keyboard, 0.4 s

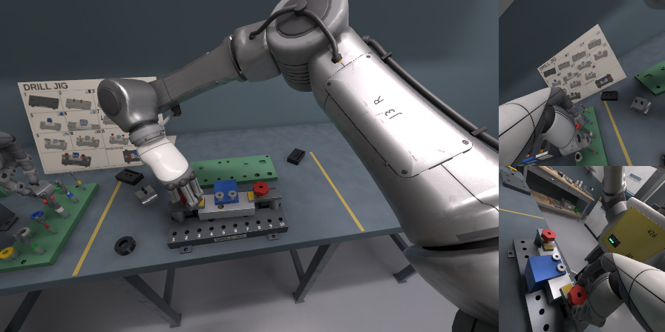R -145 350 290, 0 100 0, 69 0 -72, 29, tips 15 26 134, 26 72 135, 7 70 135, -11 46 60. L -436 273 259, 0 100 0, 38 0 -93, 6, tips 16 -34 134, 17 -67 135, 7 -47 80, -11 -43 71. Base. Head -9 41. Camera 465, 0 66 75, 100 0 0

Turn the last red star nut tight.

R> a1 w1 e50 x15 L> x1
